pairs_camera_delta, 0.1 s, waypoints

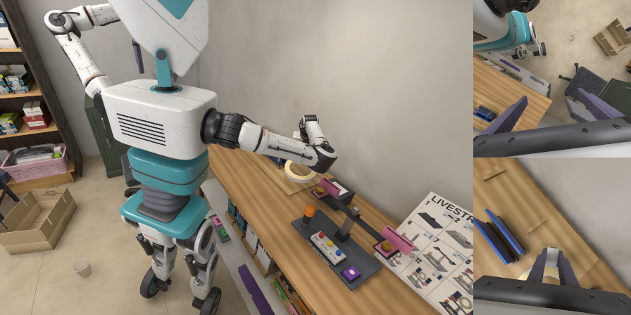R 361 -8 1156, 12 60 79, 95 17 -27, 26. L -390 -398 990, -6 83 56, -93 -25 27, 128. Base. Camera 720, 6 -83 -56

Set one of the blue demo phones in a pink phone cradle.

R: position x=-7 y=-14 z=+1 rotation rx=+2.2 ry=-6.9 rz=-10.7 grip=-9 | L: position x=+0 y=+0 z=+0 | base forward=+0 left=+0 turn_left=+0.0
